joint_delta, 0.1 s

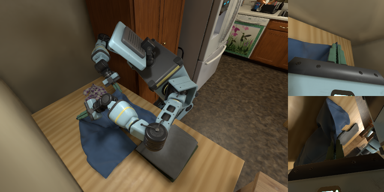R joints -28 140 73 122 145 -48 167, 360 -20 988, -29 65 -71, -88 11 46, 3. L joints 129 40 -88 114 -139 62 -71, 640 104 1007, 84 -27 -47, 5 -82 57, 3. Torso joints 319. Base. Camera 531 722 1644, -31 -65 -69, -89 45 -2

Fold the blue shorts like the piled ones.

R509470453517466510513497 L480454493452514489494497
